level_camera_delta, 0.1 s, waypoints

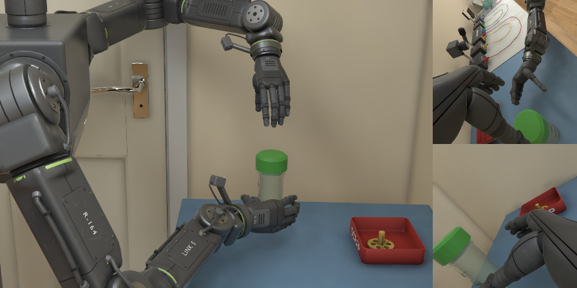R 109 553 1224, 12 16 98, 99 -1 -12, 81, tips 12 -10 103, 18 89 104, 4 90 105, -11 90 102, -24 88 86. L 99 402 1311, 0 100 0, -15 0 99, 81, tips 13 11 103, 17 -89 104, 3 -89 105, -11 -90 102, -24 -88 86. Base. Camera 1466, 0 34 94, 100 -1 0

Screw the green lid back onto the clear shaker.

R500500500501499501500t500500500i500500500m500500500r500499500l500500500 L499500499t500500500i500500500m500501500r500500500l500500500 B500500500
